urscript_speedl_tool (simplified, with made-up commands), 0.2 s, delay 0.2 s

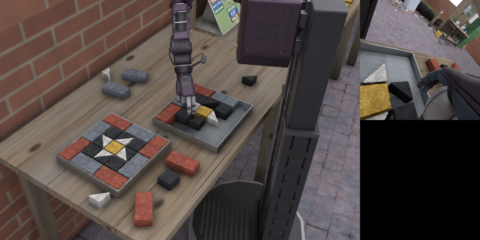R 33 924 1153, 1 100 0, 13 0 -99, 64, tips 12 1 105, 20 77 106, 5 78 105, -9 34 53, -18 33 48. Base. Camera 1002, 0 65 76, 100 0 0

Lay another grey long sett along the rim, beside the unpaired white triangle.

speedl(in_tool([-0.134, -0.194, 0.000, -0.01, 0.00, 0.28]), a=5)
rq_move(53)
set_thumb([0.000, 0.000, 0.000])
set_index([0.000, 0.000, 0.000])
set_middle([0.000, 0.000, 0.000])
set_ring([0.000, 0.000, 0.006])
set_little([0.000, 0.000, 0.000])
set_base([0.000, 0.000, 0.00])
